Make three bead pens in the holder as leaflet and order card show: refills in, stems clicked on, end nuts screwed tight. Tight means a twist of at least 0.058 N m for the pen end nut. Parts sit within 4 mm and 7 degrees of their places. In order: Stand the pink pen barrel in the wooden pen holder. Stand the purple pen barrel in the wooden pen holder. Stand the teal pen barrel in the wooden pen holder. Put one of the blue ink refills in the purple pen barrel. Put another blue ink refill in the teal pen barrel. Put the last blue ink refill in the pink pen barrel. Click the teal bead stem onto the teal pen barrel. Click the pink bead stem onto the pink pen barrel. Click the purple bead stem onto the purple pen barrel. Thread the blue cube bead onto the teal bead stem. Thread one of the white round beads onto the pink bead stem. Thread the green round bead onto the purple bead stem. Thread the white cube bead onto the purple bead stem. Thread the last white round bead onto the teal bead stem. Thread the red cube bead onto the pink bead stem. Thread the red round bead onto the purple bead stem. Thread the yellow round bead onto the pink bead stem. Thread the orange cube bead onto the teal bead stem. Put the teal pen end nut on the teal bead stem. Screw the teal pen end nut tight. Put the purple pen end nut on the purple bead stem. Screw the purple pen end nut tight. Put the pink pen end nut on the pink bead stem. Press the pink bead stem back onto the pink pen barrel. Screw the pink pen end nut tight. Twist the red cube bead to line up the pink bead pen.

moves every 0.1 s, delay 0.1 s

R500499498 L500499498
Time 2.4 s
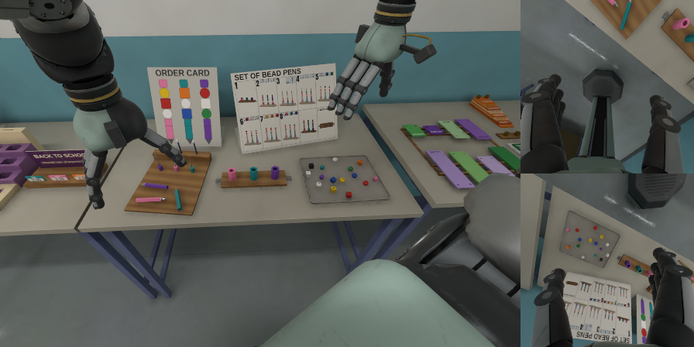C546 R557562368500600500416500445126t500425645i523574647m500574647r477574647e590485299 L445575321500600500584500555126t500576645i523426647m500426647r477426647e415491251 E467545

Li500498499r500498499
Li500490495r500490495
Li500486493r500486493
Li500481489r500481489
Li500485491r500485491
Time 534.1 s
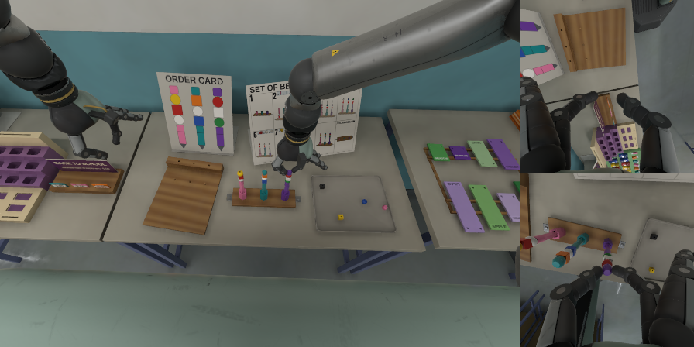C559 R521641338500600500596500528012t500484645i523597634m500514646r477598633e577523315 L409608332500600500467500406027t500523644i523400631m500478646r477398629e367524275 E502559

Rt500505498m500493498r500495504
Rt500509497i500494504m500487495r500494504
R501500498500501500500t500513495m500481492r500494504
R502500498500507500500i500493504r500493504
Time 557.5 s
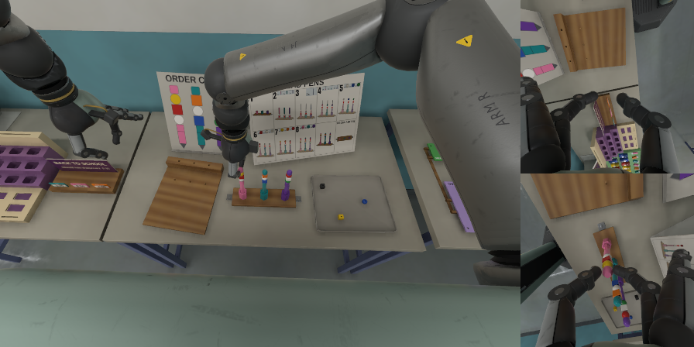C559 R483641338500600500526500597017t500482645i523594636m500516646r477591638e547532319 L410608332500600500467500406027t500523644i523400631m500478646r477398629e367524275 E502559

Ri500506495r500508494
R501499499500498500500i500504496r500506495
R501499498500494500500r500504496
R502500497500493500500i500504496
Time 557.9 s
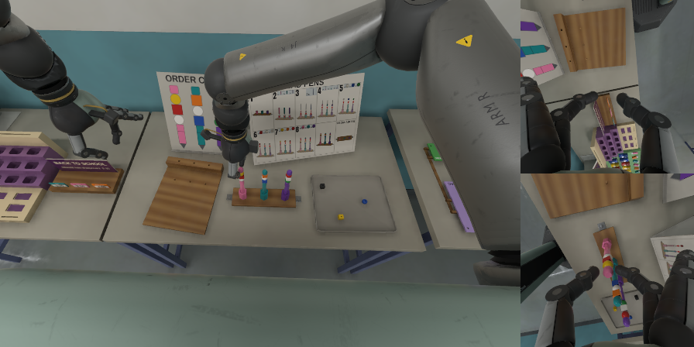C559 R483641338500600500525500597023t500479645i523599632m500519646r477600631e547532318 L410608332500600500467500406027t500523644i523400631m500478646r477398629e367524275 E502559

Ri500504496r500503497
R501499499i500504496r500502498
hold
hold
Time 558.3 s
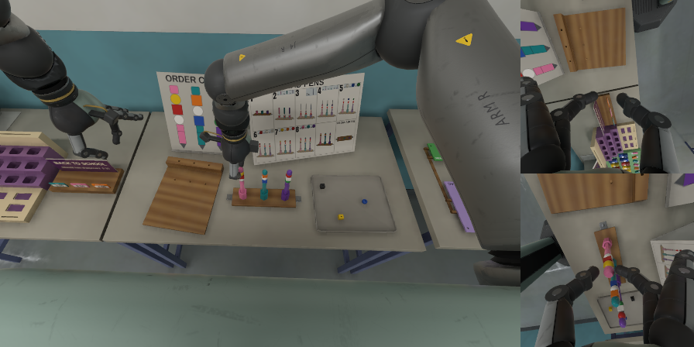C559 R483641338500600500519500598023t500479645i523598633m500519646r477599633e547532318 L410608332500600500467500406027t500523644i523400631m500478646r477398629e367524275 E502559

R504499500t500502500m500498500r500504496
R506499501t500505500m500495500
R505499500
Rt500504500m500495500
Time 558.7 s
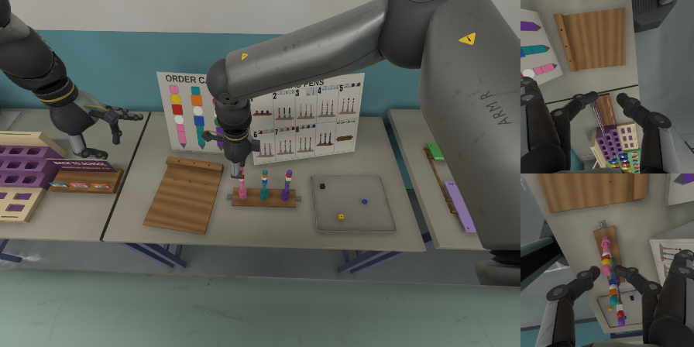C559 R485641339500600500519500598018t500481645i523598633m500517646r477598633e548532318 L410608332500600500467500406027t500523644i523400631m500478646r477398629e367524275 E502559

R501500499500504500500t500504500m500495500
R501500499500509500500t500501500m500499500
R501499499500517500500t500502499i500503498m500496498r500503498
R502499498500526500500t500502499i500501499r500501499
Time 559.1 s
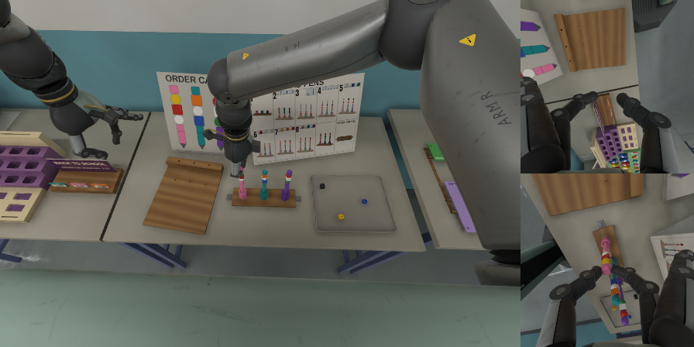C559 R485641339500600500525500597012t500484645i523598633m500514647r477598633e548532319 L410608332500600500467500406027t500523644i523400631m500478646r477398629e367524275 E502559

R501500498500538500500t500504499i500499500m500494498r500499500
R502500498500548499500i500498502m500495499r500498502
R501500498500554499500i500495504m500496499r500495504
R500500498500556499500i500494504r500494504
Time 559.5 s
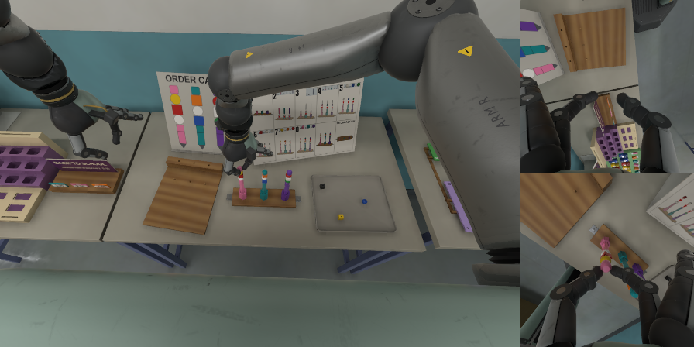C559 R485641338500600500578500562008t500485645i523598633m500511646r477598633e551537320 L410608332500600500467500406027t500523644i523400631m500478646r477398629e367524275 E502559

R500500499500555499500t500503499i500497502r500497502e500506501
R500499498500554499500i500498501m500498500r500498501e495497499
R500499498500552499500t500499501i500510492m500502502r500510492e495500499
R500499498500533499500t500500501i500509493m500501500r500509493
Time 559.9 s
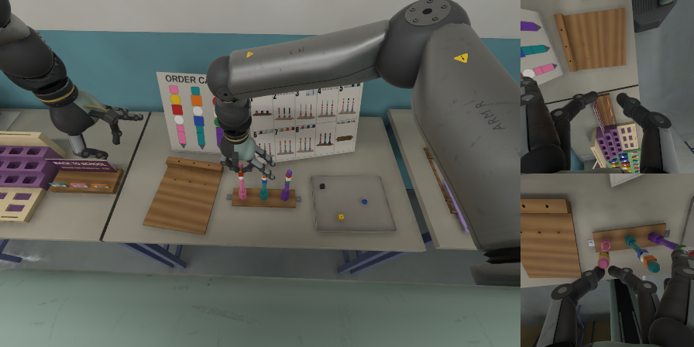C559 R484641338500600500599500484003t500488644i523593637m500509645r477593637e551540320 L409608332500600500467500406027t500523644i523400631m500478646r477398629e367524275 E502559

R501499498500512500500t500502500i500504497m500497499r500504497
Rt500501500i500503497m500501500r500503497
Rm500502501
R501499499500500500500t500498500m500504501
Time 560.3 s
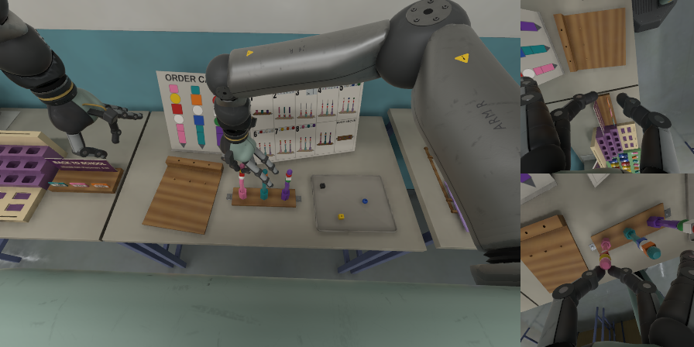C559 R484640338500600500594500465003t500488644i523600631m500508645r477600631e551540320 L410607332500600500467500406027t500523644i523400631m500478646r477398629e367524275 E502559

Rt500495501m500506501
Rt500492500m500508500
Rt500489500m500510500
Rm500508500
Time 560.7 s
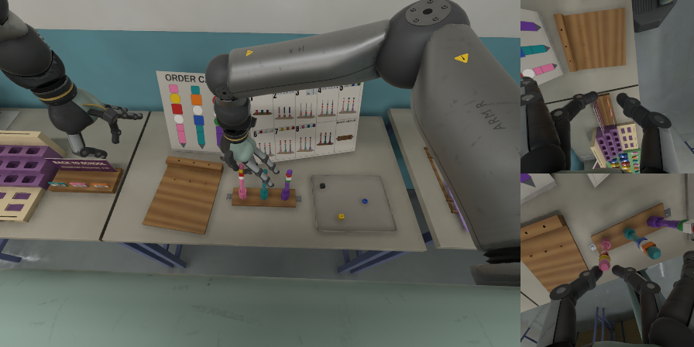C559 R484640338500600500594500465016t500483645i523602629m500516646r477602629e551540320 L410607332500600500467500406027t500523644i523400631m500478646r477398629e367524275 E502559

hold
hold
hold
hold
R501497499
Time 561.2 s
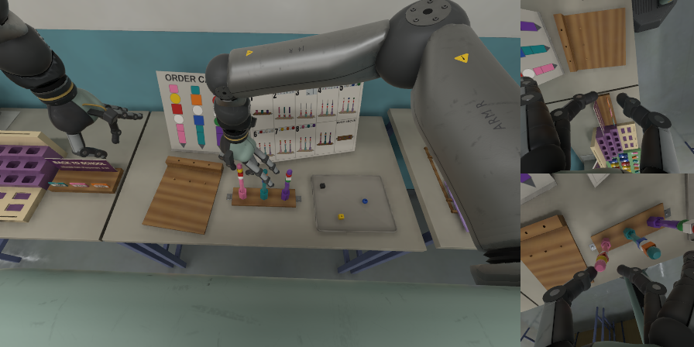C559 R484640338500600500594500465029t500476645i523602629m500522647r477602629e551540320 L410607332500600500467500406027t500523644i523400631m500478646r477398629e367524274 E502559

R501495499
R501494498
R501494498
R501495499
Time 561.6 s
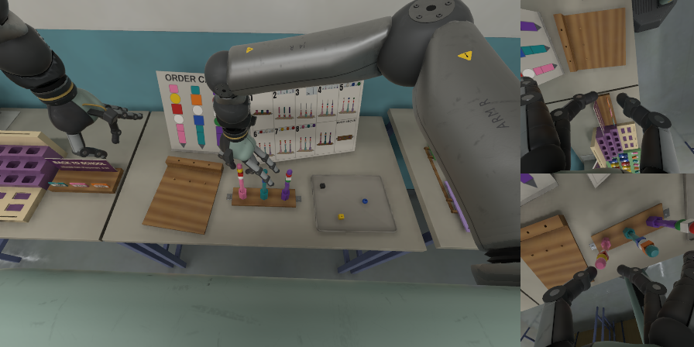C559 R484639338500600500594500465029t500475645i523602629m500523647r477602629e551539320 L410607332500600500467500406027t500523644i523400631m500478646r477398629e367524274 E502559

R501496499
R501497499
hold
hold
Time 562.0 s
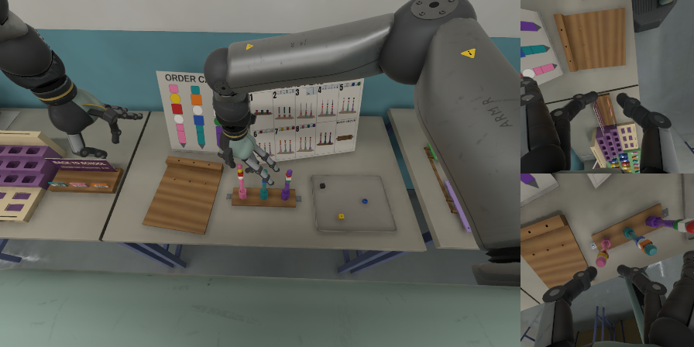C559 R484637338500600500594500465029t500475645i523602629m500523647r477602629e551538320 L410607332500600500467500406027t500523644i523400631m500478646r477398629e367524274 E502559

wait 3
Rt500501500m500498500
Rt500503500i500498502m500495499r500498502
R500499501t500501500i500500501m500498500r500500501
R499499507i500501500m500501500r500501500
R499501508
R499504504
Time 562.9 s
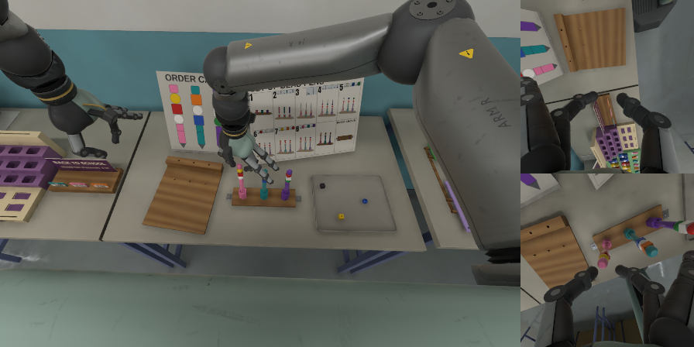C559 R484637340500600500594500465025t500477645i523603629m500520646r477603629e550538320 L410607332500600500467500406027t500523644i523400631m500478646r477398629e367524275 E502559

R500506499
R501505498
R502503498
hold
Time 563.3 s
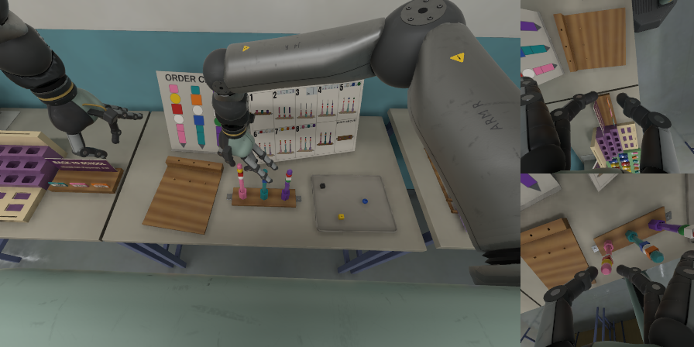C559 R483640341500600500594500465027t500477645i523602630m500522646r477602630e550540320 L410607332500600500467500406027t500523644i523400631m500478646r477398629e367524274 E502559

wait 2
Rt500503500m500497500
R501500499t500507500m500494500
Rt500510500m500490500
Rt500502499m500497499
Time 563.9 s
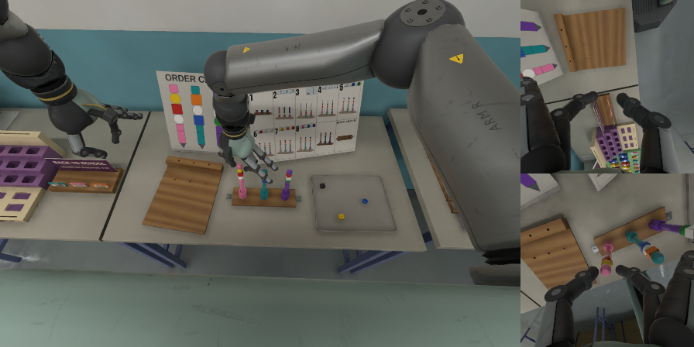C559 R483640341500600500594500465025t500478645i523602630m500520646r477602630e550540320 L410607332500600500467500406027t500523644i523400631m500478646r477398629e367524274 E502559

R501499497t500503499i500498502m500495498r500498502
R501499494t500501500i500500499m500498500r500500499
R502499494t500503499i500499501m500495499r500499501
R502499495i500498502r500498502
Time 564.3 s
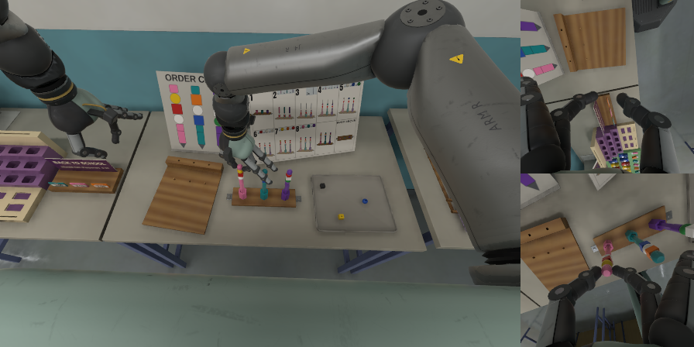C559 R483640340500600500594500465013t500483644i523601631m500514646r477601631e550540320 L410607332500600500467500406027t500523644i523400631m500478646r477398629e367524274 E502559

R502499495i500498502r500498502
R501499496i500498502r500498502
Rt500502500i500498502r500498502
hold
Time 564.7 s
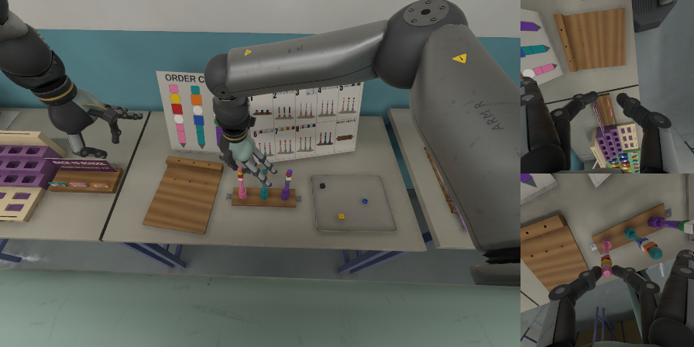C559 R484640338500600500594500465012t500484644i523598633m500513646r477598633e551540320 L410607332500600500467500406027t500523644i523400631m500478646r477398629e367524275 E502559

hold
Rt500501499m500498499
Rt500500499i500502499m500500501r500502499
Rt500499500m500501500
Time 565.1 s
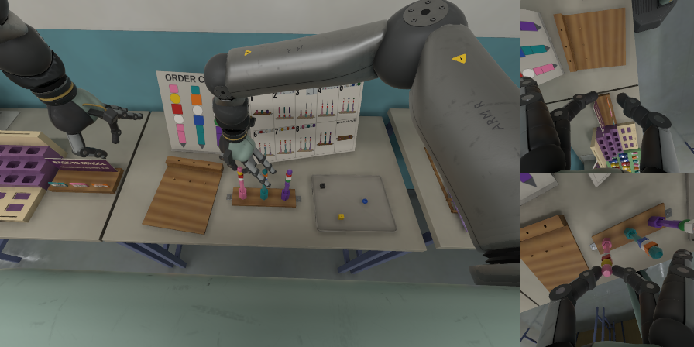C559 R484640338500600500594500465012t500484645i523595635m500513646r477595635e551540320 L410607332500600500467500406027t500523644i523400631m500478646r477398629e367524274 E502559

R502499499501500500500t500499500
Rt500499500m500501499
Rt500498500m500502500
R501499498t500495500m500505500
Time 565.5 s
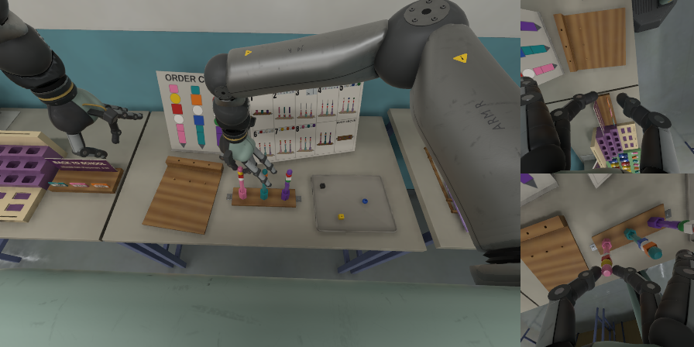C559 R484640338500600501594500465014t500483644i523597634m500515646r477597634e551540320 L410607332500600500467500406027t500523644i523400631m500478646r477398629e367524275 E502559

Rt500491500i500503498m500509500r500503498
Ri500504497m500509500r500504497
R501499499t500494500i500504496r500504496
hold
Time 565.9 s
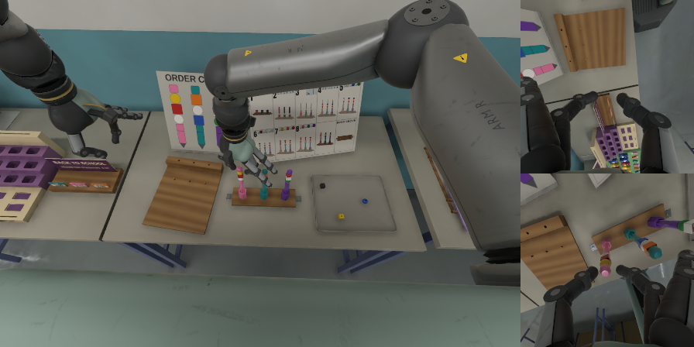C559 R484640338500600501594500465029t500476644i523600632m500522646r477600632e551540320 L410607332500600500467500406027t500523644i523400631m500478646r477398629e367524275 E502559

Ri500502498r500502498
Ri500502498r500502498
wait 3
Ri500503498r500503498
R501499499500502500500i500505495
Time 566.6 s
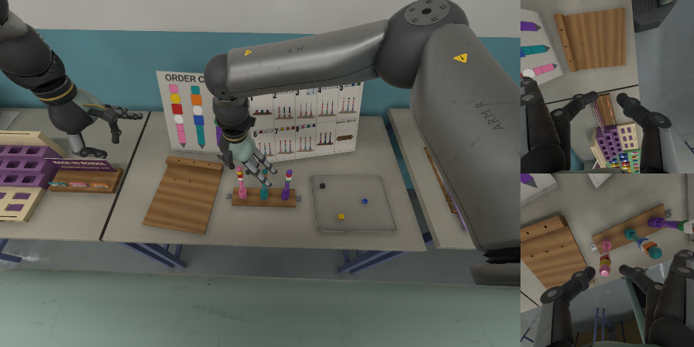C559 R484640338500600501594500465035t500473644i523598634m500525646r477598634e551540320 L410607332500600500467500406027t500523644i523400631m500478646r477398629e367524275 E502559

R501499499500510500500i500504496r500504496e499500500
R501499498500519500500i500503497r500503497e496495499
R501499498500523500500
R501499498500524500500
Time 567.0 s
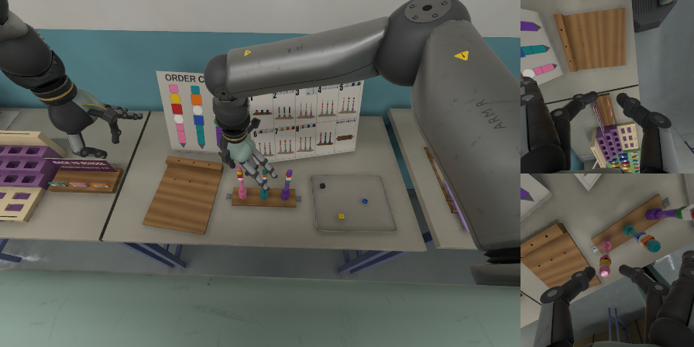C559 R484640338500600500585500447035t500473644i523602630m500525646r477601630e550539320 L410607332500600500467500406027t500523644i523400631m500478646r477398629e367524274 E502559

R501499499500524500500e498503500
R501500499500522500500e495496499
R501502499500513500500
R501505498500505500500
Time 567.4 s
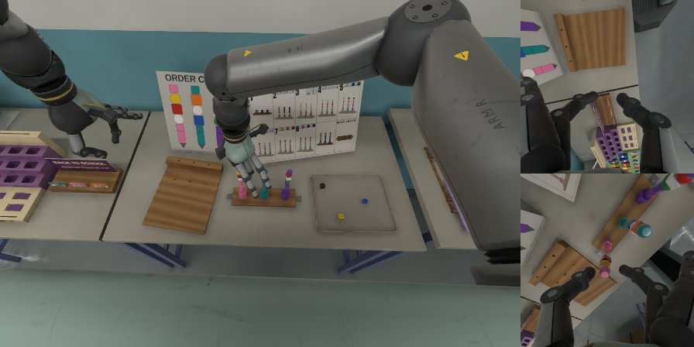C559 R484640338500600500565500424035t500473644i523602629m500525646r477602629e550539320 L410607332500600500467500406027t500523644i523400631m500478646r477398629e367524274 E502559

R501510499
R501514499
R501518499
R501520499
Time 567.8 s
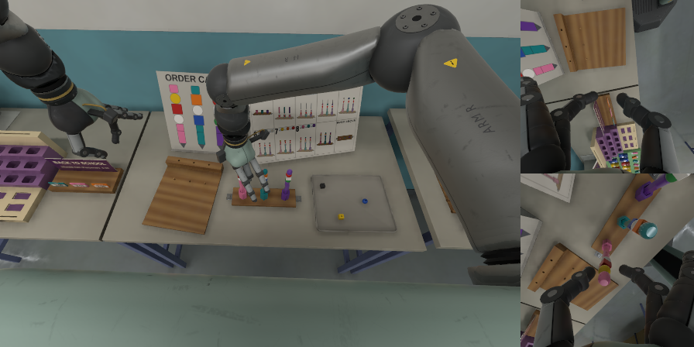C559 R484646338500600500561500421035t500473644i523602629m500525646r477602629e550542320 L410607332500600500467500406027t500523644i523400631m500478646r477398629e367524275 E502559

R502520498
R502517499
R501513499
R501510499
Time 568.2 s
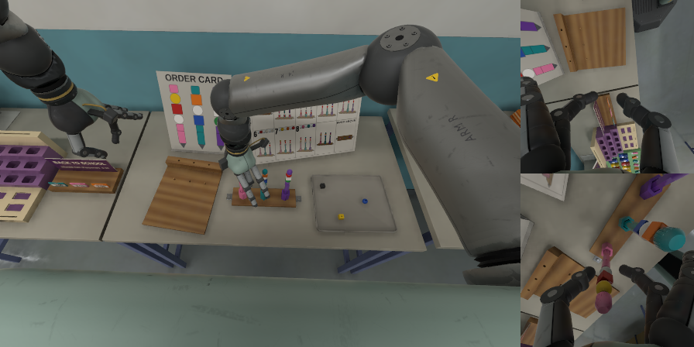C559 R484654338500600500561500421035t500473644i523602629m500525646r477602629e548547320 L410607332500600500467500406027t500523644i523400631m500478646r477398629e367524274 E502559

R501507499e498510500
R501504499
R502502499
hold
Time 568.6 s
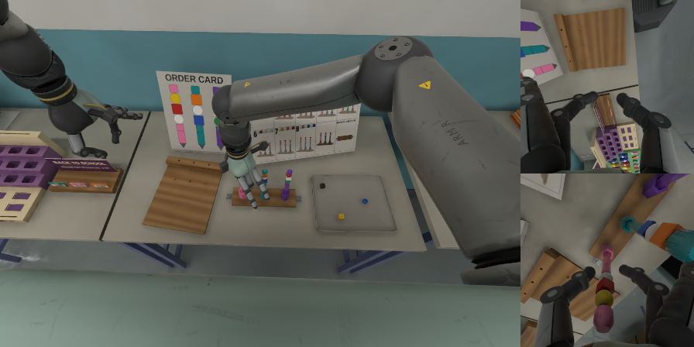C559 R484657338500600500561500421035t500473644i523602629m500525646r477602629e548551320 L410607332500600500467500406027t500523644i523400631m500478646r477398629e367524274 E502559

R501499498
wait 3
Rt500502500m500497500
Rt500504500m500496500
hold
Rt500504500m500496500
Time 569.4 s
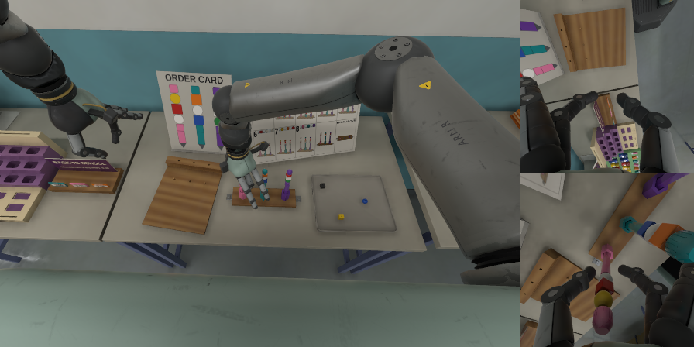C559 R484657338500600500561500421033t500473644i523602629m500524646r477602629e548551320 L410607332500600500467500406027t500523644i523400631m500478646r477398629e367524274 E502559

Rt500504500m500496500
Rm500496500
Rt500504500m500496500
Rm500496500
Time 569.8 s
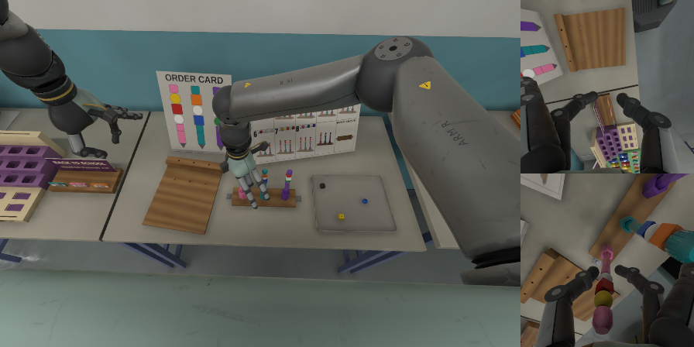C559 R484657338500600500561500421022t500479644i523602629m500518646r477602629e548551320 L410607332500600500467500406027t500523644i523400631m500478646r477398629e367524275 E502559

Rt500504500m500496500
Rm500496500
Rt500504500m500496500
Rm500496500
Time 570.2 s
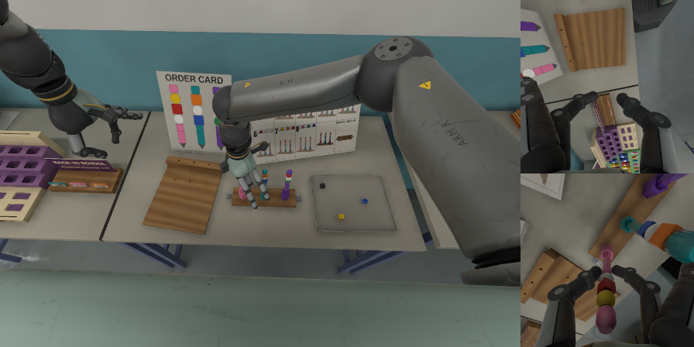C559 R484657338500600500561500421014t500482644i523602629m500514646r477602629e548551320 L410607332500600500467500406027t500523644i523400631m500478646r477398629e367524274 E502559

Rt500499500m500499500
Rt500508497i500498502m500486494r500498502
Rt500517493i500495504m500474486r500494505
Rt500523488i500494505m500467479r500494505
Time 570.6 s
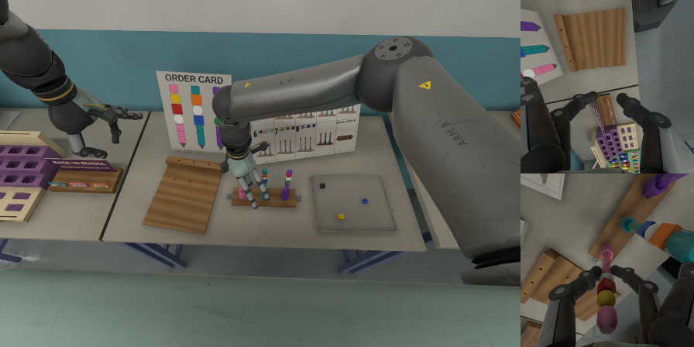C559 R484657338500600500561500421009t500484644i523601630m500511646r477601630e548551320 L410607332500600500467500406027t500523644i523400631m500478646r477398629e367524275 E502559

Ri500494505m500468480r500494505
Rt500522489i500494505m500467480r500494505
R501501499i500493505r500493505
R501503499i500493504r500493505
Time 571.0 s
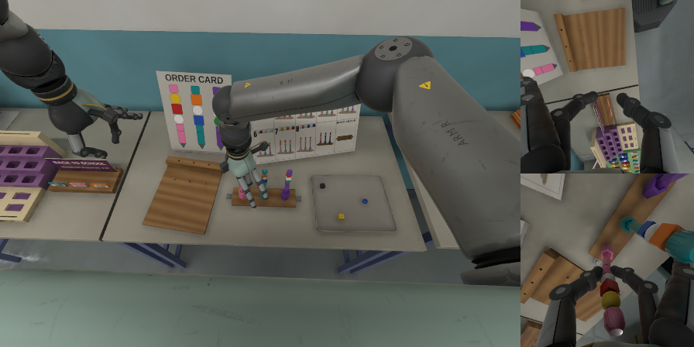C559 R484657338500600500561500421007t500486643i523594636m500511645r477594636e548551320 L410607332500600500467500406027t500523644i523400631m500478646r477398629e367524274 E502559

R501505499i500493504
R501507498i500493504r500495503
R501508498i500493504r500497502
Ri500493504r500498501
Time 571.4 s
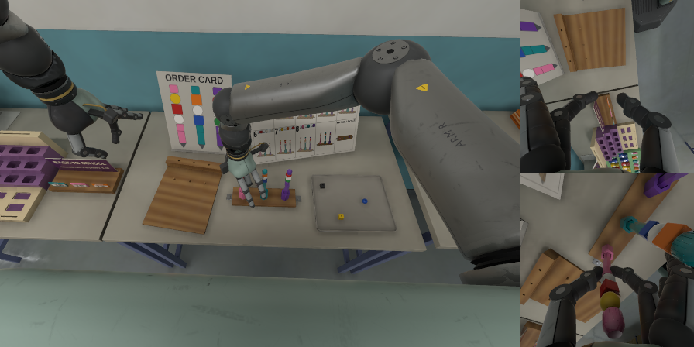C559 R483658338500600500561501421007t500486643i523586641m500511645r477588641e548552320 L410607332500600500467500406027t500523644i523400631m500478646r477398629e367524275 E502559

R501500500i500494503r500498501
R501494499
R501492499r500498501
R501494499
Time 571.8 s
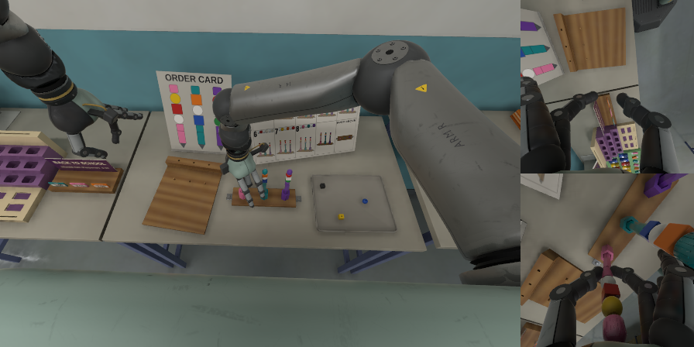C559 R483658338500600500561500421007t500486643i523579645m500511645r477585642e548552320 L410607332500600500467500406027t500523644i523400631m500478646r477398629e367524275 E502559

hold
Ri500499500r500498501
hold
hold
R501498499
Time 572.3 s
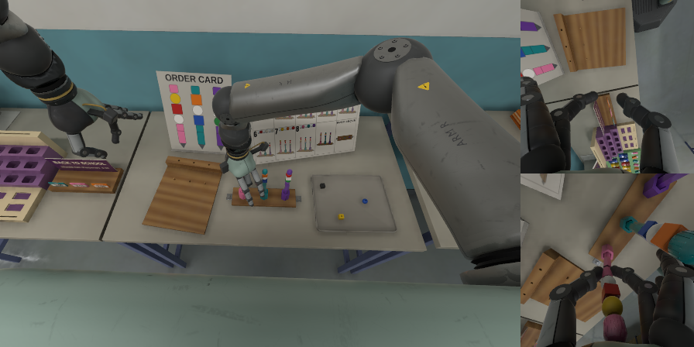C559 R484657338500600500561500421007t500486643i523577645m500511646r477583643e548551320 L410607332500600500467500406027t500523644i523400631m500478646r477398629e367524275 E502559

R501497498
hold
R501501499
R502505499
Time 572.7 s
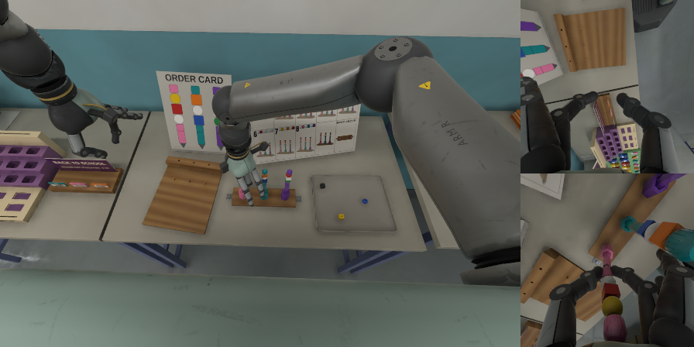C559 R483657338500600500561500421007t500486643i523577645m500511646r477582644e548551320 L410607332500600500467500406027t500523644i523400631m500478646r477398629e367524274 E502559

R501507499
R501508499
R501505499
R502504499
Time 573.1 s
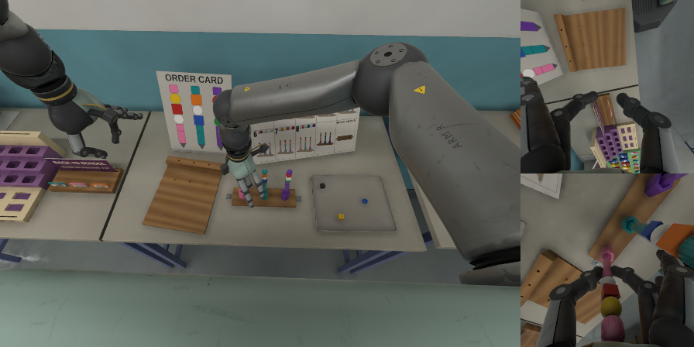C559 R483660338500600500561500421007t500486643i523577645m500511645r477582644e548553320 L410607332500600500467500406027t500523644i523400631m500478646r477398629e367524275 E502559

R502501499
R501494499
R501492499
R501494499
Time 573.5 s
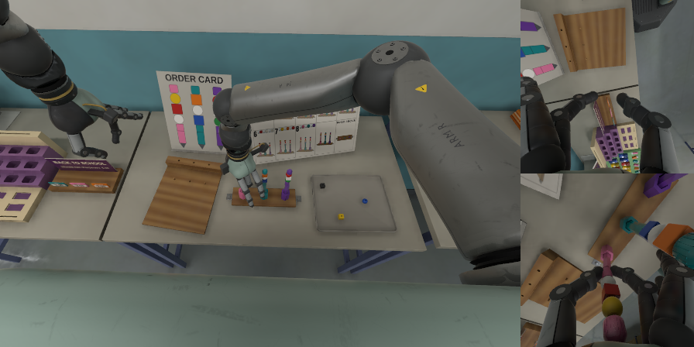C559 R483658338500600500561500421007t500486643i523577645m500511646r477582644e548552320 L410607332500600500467500406027t500523644i523400631m500478646r477398629e367524275 E502559

hold
hold
hold
Rt500511496m500481492r500499500
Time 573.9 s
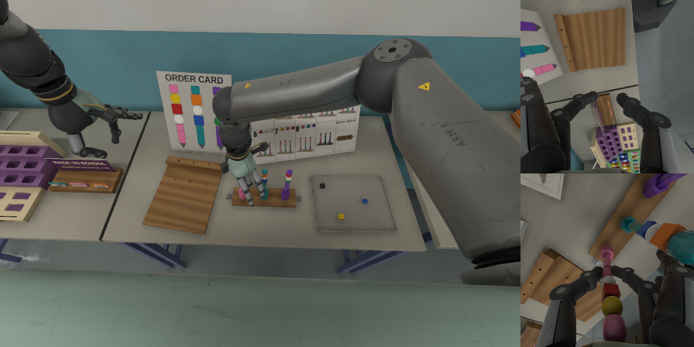C559 R484657338500600500561500421007t500486643i523577645m500511646r477582644e548551320 L410607332500600500467500406027t500523644i523400631m500478646r477398629e367524275 E502559

Rt500499500m500499500r500499500
Rm500500499r500501500
Rm500500499r500501500
Rt500500499m500500499
